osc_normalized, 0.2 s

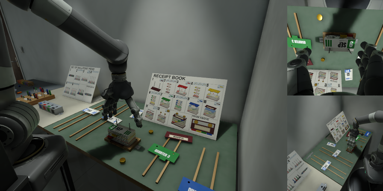R 272 -296 135, 1 -1 -100, 49 87 0, 145, tips 0 -86 177, 30 84 179, 0 83 178, -30 83 178. Base. Camera -286 -436 449, 93 7 -35, 7 -100 -3

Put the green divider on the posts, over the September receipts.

[-0.108, -0.258, 0.075, 0.007, -0.010, -0.026, -0.85, 0.000, 0.006, 0.004, 0.000, -0.017, -0.001, 0.000, -0.022, -0.001, 0.000, -0.023, -0.001, 0.000, 0.000, 0.000]
